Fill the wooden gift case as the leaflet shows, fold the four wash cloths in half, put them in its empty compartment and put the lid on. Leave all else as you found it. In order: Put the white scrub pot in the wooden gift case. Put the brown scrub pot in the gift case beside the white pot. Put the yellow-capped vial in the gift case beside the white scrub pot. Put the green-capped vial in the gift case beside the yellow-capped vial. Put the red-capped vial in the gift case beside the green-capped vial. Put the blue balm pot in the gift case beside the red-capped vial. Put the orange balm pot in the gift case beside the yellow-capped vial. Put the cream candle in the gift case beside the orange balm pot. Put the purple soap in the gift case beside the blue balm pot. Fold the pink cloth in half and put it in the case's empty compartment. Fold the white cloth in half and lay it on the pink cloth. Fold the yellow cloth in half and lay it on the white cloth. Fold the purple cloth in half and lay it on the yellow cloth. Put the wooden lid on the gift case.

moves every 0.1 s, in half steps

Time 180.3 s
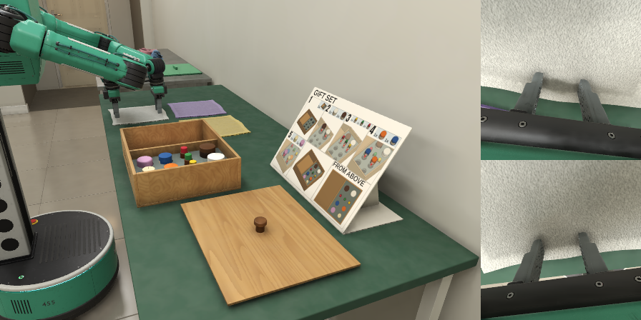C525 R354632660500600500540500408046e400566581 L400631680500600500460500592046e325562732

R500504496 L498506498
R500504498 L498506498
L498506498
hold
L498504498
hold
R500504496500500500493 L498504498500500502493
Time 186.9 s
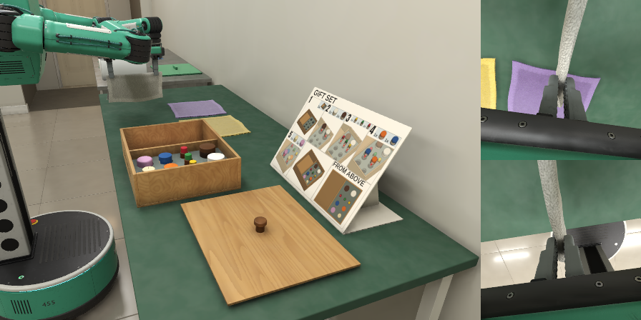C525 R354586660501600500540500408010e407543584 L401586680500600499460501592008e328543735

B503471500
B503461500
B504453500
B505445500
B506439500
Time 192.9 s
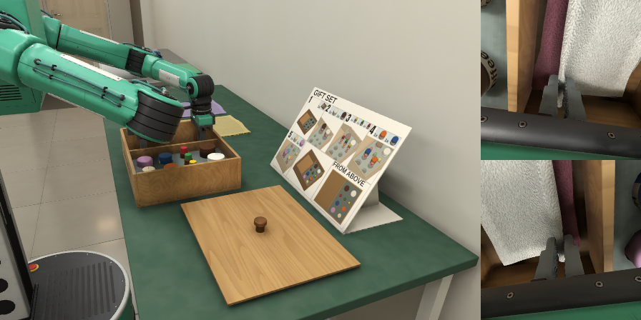C525 R422622523500600500539500408010e455558438 L469622544500600500461500592008e402560608

hold
hold
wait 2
L498498502
R498496504 L496498504
hold
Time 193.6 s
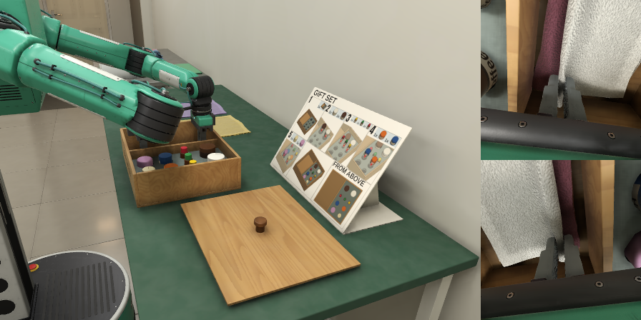C525 R423622523500600500539500408010e455558438 L469622544500600500461500592008e402560608

hold
hold
R496498500500500500520 L498498500500500500522
hold
hold
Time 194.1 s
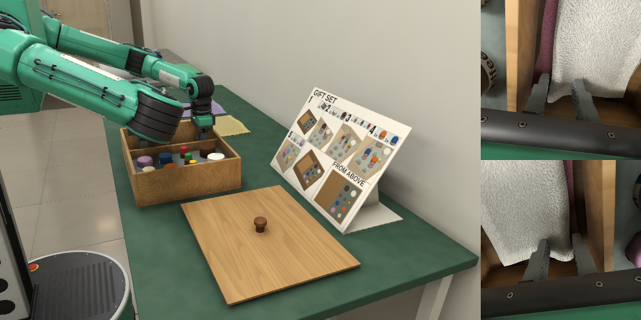C525 R422622523500600500539500408030e455558438 L469622544500600500461500592030e402560608

hold
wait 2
R498486500 L498484500
R498470500 L498470500
R498452502 L498454502
R498444502 L496444504
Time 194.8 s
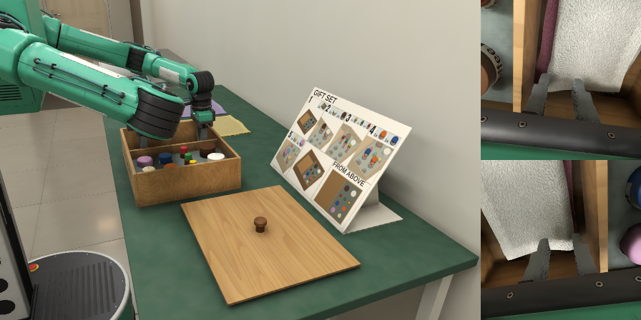C525 R422617523500600500539500408030e456555438 L469617544500600500461500592030e403558609

R495434508 L495434508
R493430515 L491428515
R488428527 L488428523
R485434533 L485434531
R481442540 L483442538
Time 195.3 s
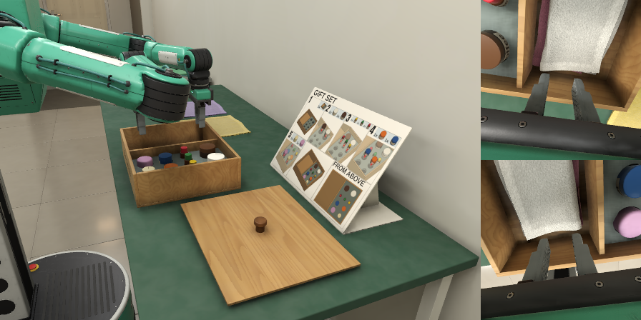C525 R421600528500600500539500408030e460548445 L467600548500600500461500592030e402550616

R481450540 L483448540
R483456536 L483456536
R486462529 L485464529
R490472523 L490472521
R491480517 L491480515
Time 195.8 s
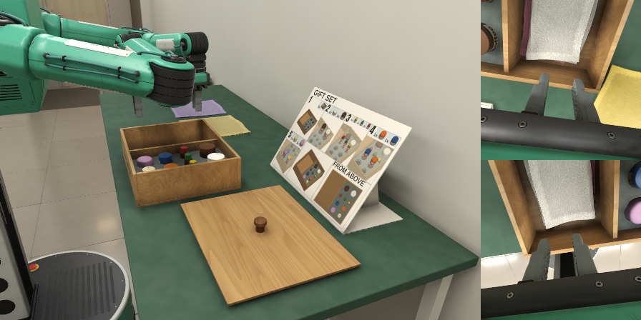C525 R417589536500600500539500408030e461543456 L463589557500600500461501592030e399545623

L495488508
R496496502
L498498500
hold
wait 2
B502502500
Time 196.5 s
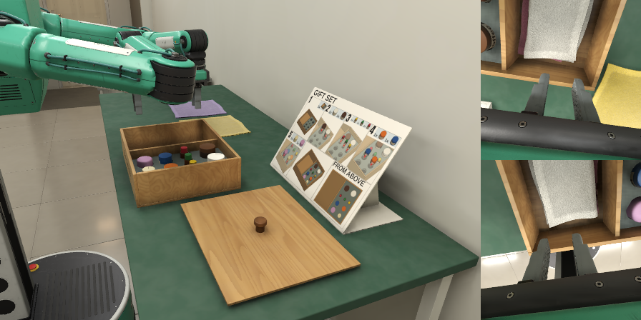C525 R417588538500600500539500408030e461542458 L463588558500600500461500592030e399544624

B508509500
B517518500
L501500506500500500500 B527528500
L501502510 B535535500
B540542500
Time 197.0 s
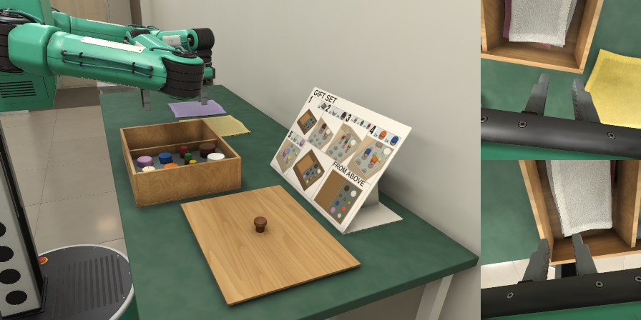C525 R422588551500600500539500408030e467542472 L469588571500600500461500592030e404544638

B544546500
B545548500
B545546500
B542543500
B537539500
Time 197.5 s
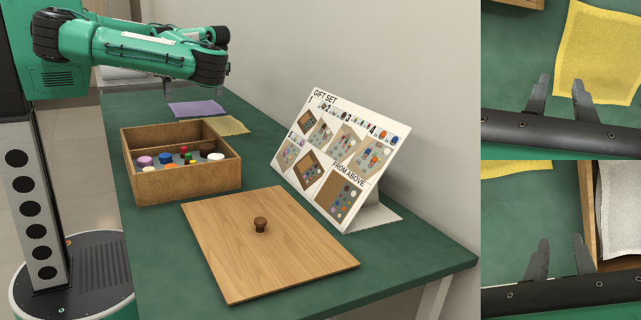C525 R434588582500600500539500408030e479542502 L481588603500600500461500592030e417544668

B531533500
B523524500
B514514501
hold
hold
